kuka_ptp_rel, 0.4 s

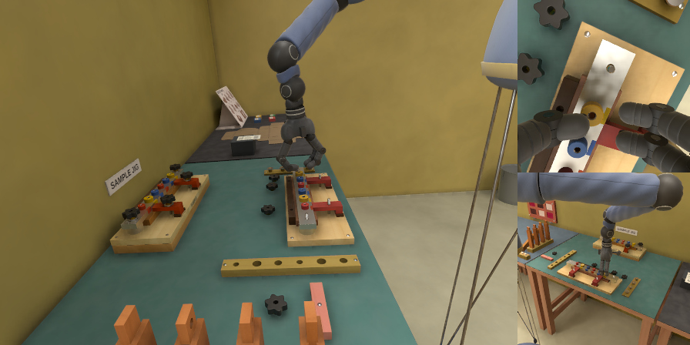R joints 88 52 -119 117 -67 -13 -54, 571 -331 77, -7 -4 -100, -89 -45 8, 26, tips 0 -25 158, 15 24 161, -15 23 160. Torso joints 881. Camera 511 586 426, 21 -91 -36, -98 -19 -9

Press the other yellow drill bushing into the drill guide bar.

PTP_REL {A1 -1.32, A2 0.70, A3 -0.27, A4 -0.22, A5 1.23, A6 -0.76, A7 -1.20}
GRIP(25.8)
